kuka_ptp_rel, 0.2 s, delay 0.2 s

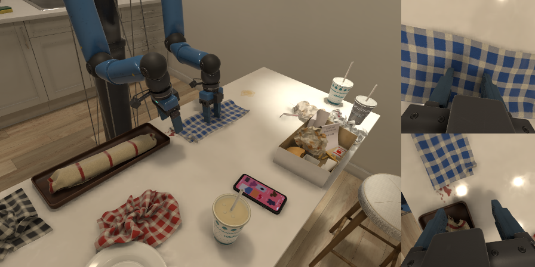R joints 0 15 102 16 -112 -74, 523 -161 1028, 7 26 -96, 98 -18 2, 80. L joints -19 9 93 -3 -91 16, 517 77 936, 21 -1 -98, -5 -100 0, 50. Torso joints 809. Base. Camera 1043 -650 1560, -49 61 -63, 73 67 9

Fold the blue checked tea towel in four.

L: PTP_REL {A1 -0.06, A2 0.03, A3 -0.07, A4 -0.13, A5 0.06, A6 0.05}
L: GRIP(41.8)
